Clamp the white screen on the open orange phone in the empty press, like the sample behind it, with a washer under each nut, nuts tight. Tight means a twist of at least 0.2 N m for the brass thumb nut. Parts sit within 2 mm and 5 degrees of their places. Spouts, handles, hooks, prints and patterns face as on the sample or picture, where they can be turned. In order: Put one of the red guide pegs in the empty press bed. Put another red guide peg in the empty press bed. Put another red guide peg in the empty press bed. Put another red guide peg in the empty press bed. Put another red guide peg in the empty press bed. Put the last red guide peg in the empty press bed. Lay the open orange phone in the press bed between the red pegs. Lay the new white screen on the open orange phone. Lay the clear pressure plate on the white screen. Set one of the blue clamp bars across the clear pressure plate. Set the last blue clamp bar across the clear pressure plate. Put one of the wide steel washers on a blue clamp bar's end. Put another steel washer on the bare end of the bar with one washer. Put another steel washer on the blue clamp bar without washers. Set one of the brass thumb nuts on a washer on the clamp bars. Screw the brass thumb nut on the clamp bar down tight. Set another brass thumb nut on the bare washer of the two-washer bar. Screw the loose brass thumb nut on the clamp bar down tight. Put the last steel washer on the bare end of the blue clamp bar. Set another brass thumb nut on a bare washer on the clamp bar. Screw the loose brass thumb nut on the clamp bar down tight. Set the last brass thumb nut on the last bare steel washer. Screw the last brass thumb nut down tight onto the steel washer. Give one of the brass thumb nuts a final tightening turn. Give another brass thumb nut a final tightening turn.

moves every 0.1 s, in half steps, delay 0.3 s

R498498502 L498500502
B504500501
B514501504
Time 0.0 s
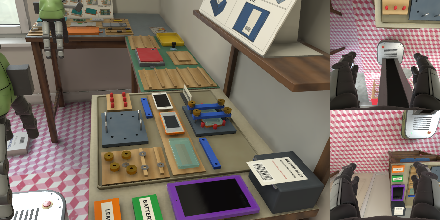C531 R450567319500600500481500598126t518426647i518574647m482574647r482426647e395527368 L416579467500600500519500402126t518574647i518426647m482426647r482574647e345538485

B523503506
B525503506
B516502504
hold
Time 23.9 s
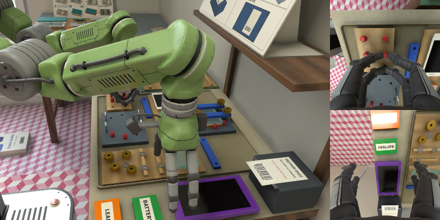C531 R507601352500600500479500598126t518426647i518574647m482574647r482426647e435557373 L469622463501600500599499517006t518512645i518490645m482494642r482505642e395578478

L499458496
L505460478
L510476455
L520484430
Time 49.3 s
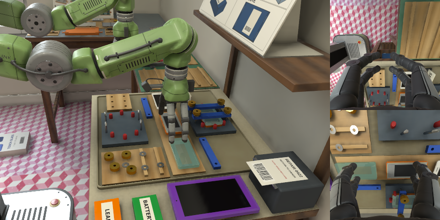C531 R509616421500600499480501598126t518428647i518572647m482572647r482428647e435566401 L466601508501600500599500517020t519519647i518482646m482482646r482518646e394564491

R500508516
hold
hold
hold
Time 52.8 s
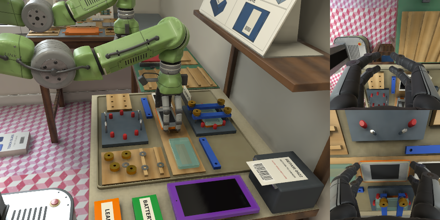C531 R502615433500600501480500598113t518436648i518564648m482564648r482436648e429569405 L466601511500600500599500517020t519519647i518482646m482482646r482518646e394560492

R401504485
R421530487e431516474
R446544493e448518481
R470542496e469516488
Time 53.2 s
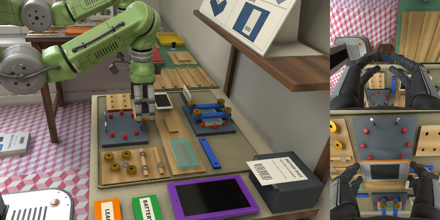C531 R484609431501600501479500598113t518436648i518564648m482564648r482436648e416571401 L466600511500600500599500517020t519519647i518482646m482482646r482518646e394560492

R488530498
hold
hold
R498498498
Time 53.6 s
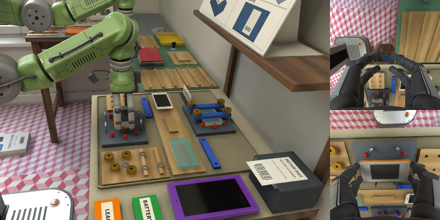C531 R472616429500600500480500598112t518436648i518564648m482564648r482436648e404575397 L466601511500600500599500517020t519519647i518482646m482482646r482518646e394560492

hold
hold
R498502498
R500504498
R500504500500500502500
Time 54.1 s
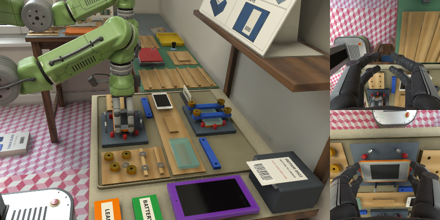C531 R472618429500600500480500598112t518436648i518564648m482564648r482436648e404575397 L466600511500600500599500517020t519519647i518482646m482482646r482518646e394560492

R500502500
R498506500
R498510498
R498514500
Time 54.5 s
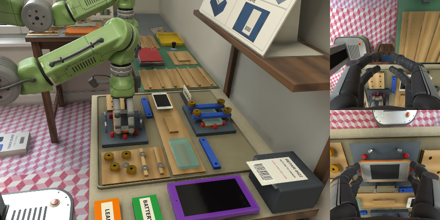C531 R472619429499600500480500598112t518436648i518564648m482564648r482436648e405576397 L466600511500600500599500517020t519519647i518482646m482482646r482518646e394560492

R498514500
R498510500
R498506498
hold
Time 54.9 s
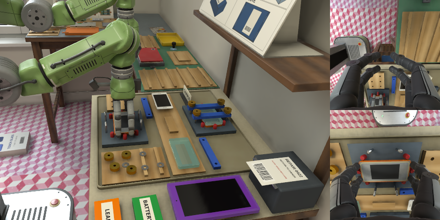C531 R472621429499600500480500598112t518436648i518564648m482564648r482436648e405576397 L466600511500600500599500517020t519519647i518482646m482482646r482518646e394560492

hold
Rt500511501i500483502m500484502r500517502
Rt500504500i500494501m500495501r500506501
R498498500t500499500i500501500m500501500r500499500
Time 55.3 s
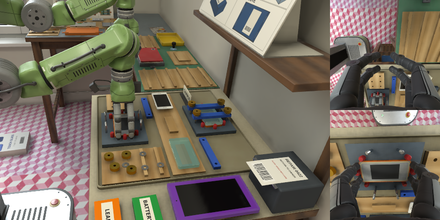C531 R472623429499600500480500598112t518436648i518564648m482564648r482436648e404577397 L466600511500600500599500517020t519519647i518482646m482482646r482518646e394560492

R498496500i500501500m500501500r500499500
Rt500498501i500502501m500501501r500498501
Rt500498501i500502501m500502501r500498501
Rt500497500m500502500r500498500
Rt500497499i500501499r500498499
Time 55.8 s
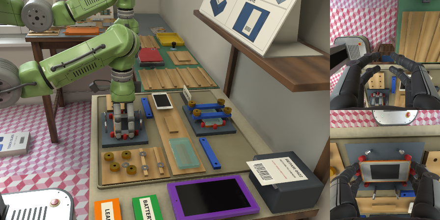C531 R472623429499600500479500598117t518434647i518567647m482567647r482434647e404577397 L466600511500600500599500517020t519519647i518482646m482482646r482518646e394560492

R498496500t500497499i500502499m500502499r500498499
R498488500r500498499
R500474500t500498499i500503499m500503499r500497499
R507450509
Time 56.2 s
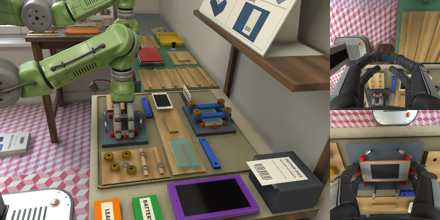C531 R472622429499600500480500598122t518431647i518568648m482569648r482431648e404577397 L466600511500600500599500517020t519519647i518482646m482482646r482518646e394560492

R515434524
R533446551e550456533
R551474573e565466545
R561502587e569478554 L500500500
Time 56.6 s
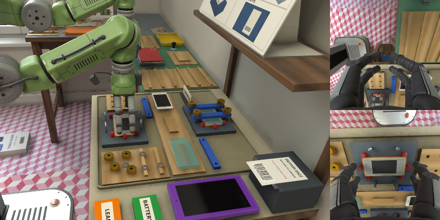C531 R473615430499600500480499598126t518428646i518571647m482571647r482429647e406575398 L466600511500600500599500517020t519519647i518482646m482482646r482518646e394560492

R563524589500500498500
R563532589
R561534589
R559534589
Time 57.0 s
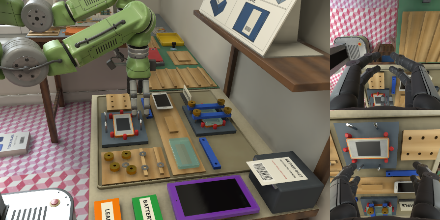C531 R484612445498600499480500598126t518428646i518572646m482571647r482428647e418567406 L466601511500600500599500517020t519519647i518482646m482482646r482518646e394561492

R557532584
R544524564
R527516538
R510508515
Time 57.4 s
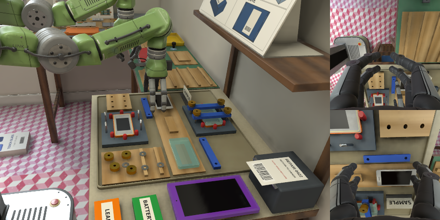C531 R496619463498600499479501598126t518428646i518572646m482571647r482428646e432564419 L466600511500600500599499517020t519519647i518482646m482482646r482518646e394561492

R502500502503500496500
hold
hold
hold
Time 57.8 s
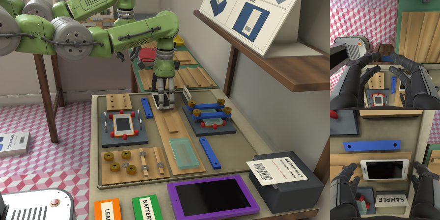C531 R502622471499600499480500598126t518428646i518572646m482572647r482428646e439559426 L466601511500600500599500517020t519519647i518482646m482482646r482518646e394561492

hold
R498500498
R498500498
R498500498
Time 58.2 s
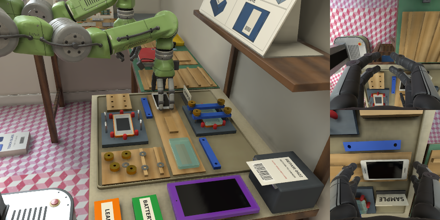C531 R502622471500600500479500598126t518428646i518572646m482572647r482428646e438559426 L466601511500600500599500517020t519519647i518482646m482482646r482518646e394561492

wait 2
R498504498
R498508498t500504500i500497500m500497500r500503500
R498510498t500506500i500495500m500495500r500505500
R498508498t500503500i500499500m500499500r500501500
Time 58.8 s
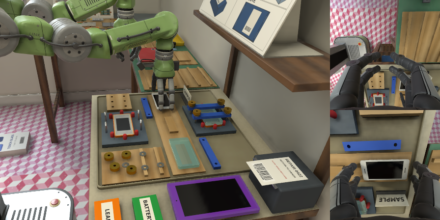C531 R502622471500600500479500598126t518428646i518572646m482572647r482428646e438559426 L466601511500600500599500517020t519519647i518482646m482482646r482518646e394561492

Rt500504501i500494502m500494502r500506502
Rt500500501i500498500m500498500r500502500
Ri500496501m500496501r500504501
Rt500504502i500492502m500492502r500508502
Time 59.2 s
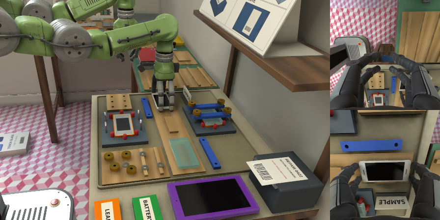C531 R502624471500600500480500598118t518433646i518568647m482568647r482432647e439560426 L466601511500600500599500517020t519519647i518482646m482482646r482518646e394561492

Rt500509502i500486503m500486503r500514503
Ri500486503r500515503 L498498498
Ri500487502m500487502
hold
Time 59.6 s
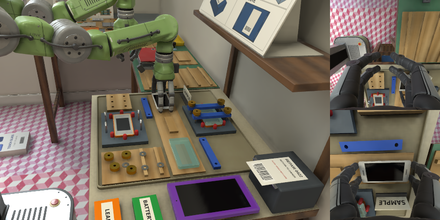C531 R502624471500600500480500598116t518433648i518565647m482565647r482434647e439560426 L466601511500600500599500517020t519519647i518482646m482482646r482518646e394561492

hold
hold
hold
R496498497
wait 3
R491478489
R481460475
R464454451
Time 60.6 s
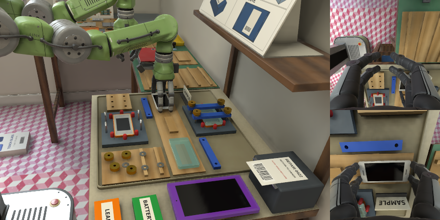C531 R502624471500600500479500598113t518435648i518564648m482564648r482435648e438560426 L466601511500600500599500517020t519519647i518482646m482482646r482518646e394561492

R447458426
R437460413
R435462410500502502500
R435466410
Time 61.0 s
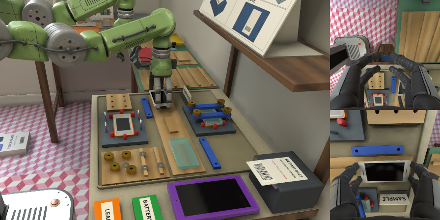C531 R497618464501600500479500598113t518435648i518564648m482564648r482435648e431565419 L466601511500600500599500517020t519519647i518482646m482482646r482518646e394561492

R437472411
R437490411
R439514415
R451538433
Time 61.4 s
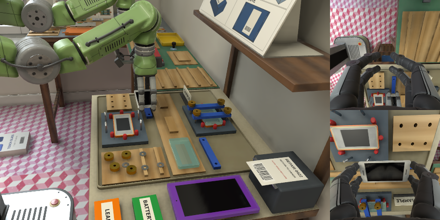C531 R486611448501600501480499598113t518435648i518564648m482564648r482435648e421568410 L466600511500600500599500517020t519519647i518482646m482482646r482518646e394561492

R464552453
R481546475
R493532491498500502500
R500514498
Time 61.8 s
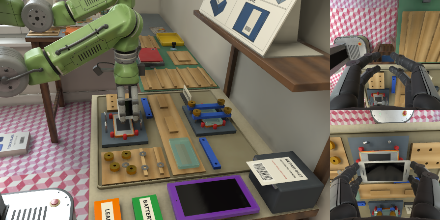C531 R474613432501600501480499598113t518435648i518564648m482564648r482435648e407572399 L466600511500600500599500517020t519519647i518482646m482482646r482518646e394561493

hold
hold
hold
R498500500
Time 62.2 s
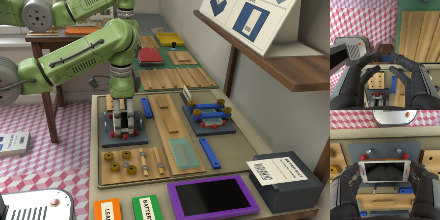C531 R472620429499600500480500598113t518435648i518564648m482564648r482435648e404576397 L466601511500600500599500517020t519519647i518482646m482482646r482518646e395561492

R498502500
R498506500
R500510500
R500510500
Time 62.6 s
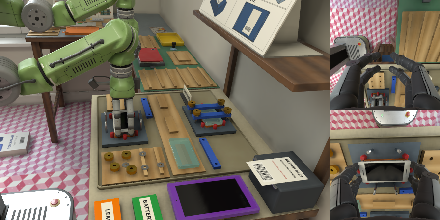C531 R472620429499600500480500598113t518435648i518564648m482564648r482435648e404576397 L466600511500600500599500517020t519519647i518482646m482482646r482518646e394561492

R498508498
R498504498
hold
R498500500
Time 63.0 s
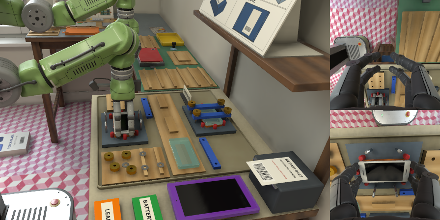C531 R472622429499600500480500598113t518435648i518564648m482564648r482435648e404577397 L466601511500600500599500517020t519519647i518482646m482482646r482518646e394561492

hold
Rt500506501i500491502m500491502r500511502
Rt500502501i500497501m500497501r500504501
Rt500499500i500501500m500501500r500499500
R498498500t500499500i500501500m500501500r500499500
R498496500t500498500i500502500m500502500r500498500
Rt500498500i500502500m500502500r500498500
Rt500498500i500502500m500502500
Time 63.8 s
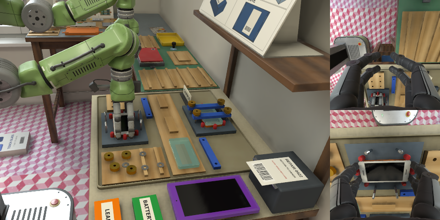C531 R472622429499600500480500598115t518433648i518565648m482565648r482434647e404577397 L466601511500600500599500517020t519519647i518482646m482482646r482518646e395561492

Rt500498500i500502500m500502500r500499500
Ri500503500m500502500r500499500
R500496498t500498499i500503499m500503499r500498499
R507482493m500503499r500498499
R518464484i500502499
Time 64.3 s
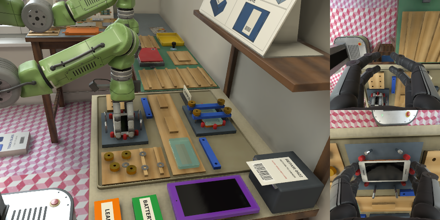C531 R472622429499600500480500598123t518430647i518569647m482569648r482431647e404577397 L466600511500600500599500517020t519519647i518482646m482482646r482518646e394561492

R541450469
R562444456r500499500
R578458446
R583476441
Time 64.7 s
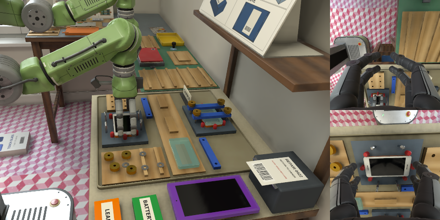C531 R476616426500600500480500598126t518428647i518572647m482572647r482429646e408574397 L466600511500600500599500517020t519519647i518482646m482482646r482518646e394561492

R583488439
R583492439
R583502441
R582518443
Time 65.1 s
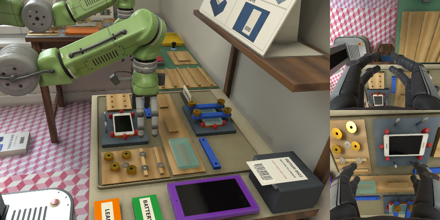C531 R491610416499600500480500598126t518428646i518572646m482572647r482428646e418568397 L466601511500600500599500517020t519519647i518482646m482482646r482518646e394561492

R576536446
R567548453501500496500
R545542468
R522526485
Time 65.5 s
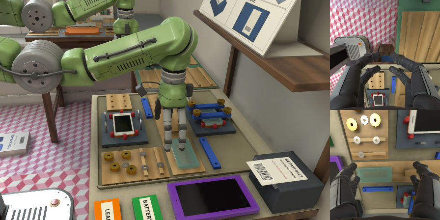C531 R508612404498600500480500598126t518428646i518572646m482572647r482428646e432565395 L466600511500600500599500517020t519519647i518482646m482482646r482518646e394561492

R505510495
R498502500
hold
hold
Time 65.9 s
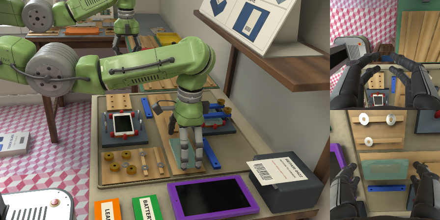C531 R517620398499600500480499598126t518428646i518572646m482572647r482428646e440565392 L466601511500600500599500517020t519519647i518482646m482482646r482518646e394561492

hold
hold
hold
R498498502
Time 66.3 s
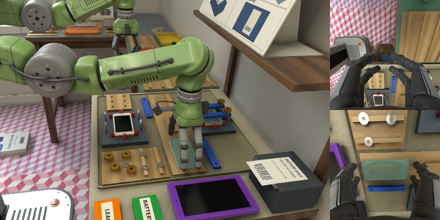C531 R517620398500600500480500598126t518428646i518572646m482572647r482428646e440565392 L466600511500600500599500517020t519519647i518482646m482482646r482518646e394561492

hold
hold
hold
R500506500
R500514500t500503500i500497500m500497500r500503500
